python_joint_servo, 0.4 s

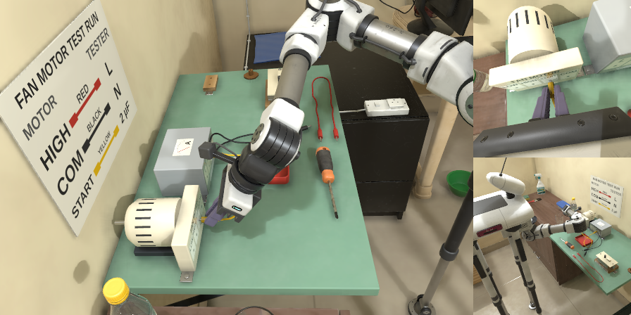R joints 43 102 -97 125 -121 72 87, 748 133 911, 59 4 -80, 5 -100 -1, 10. Torso joints 612. Base. Camera 573 607 1485, 17 -74 -65, -99 -12 -11
arm.servo_j([0.757, 1.778, -1.687, 2.177, -2.116, 1.260, 1.523])
arm.gripper.move(0.010)
torso.move(0.612)
base.move(0.000, 0.000, 0.000)

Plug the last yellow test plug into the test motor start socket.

arm.servo_j([0.744, 1.781, -1.702, 2.143, -2.122, 1.239, 1.513])
arm.gripper.move(0.000)
torso.move(0.613)
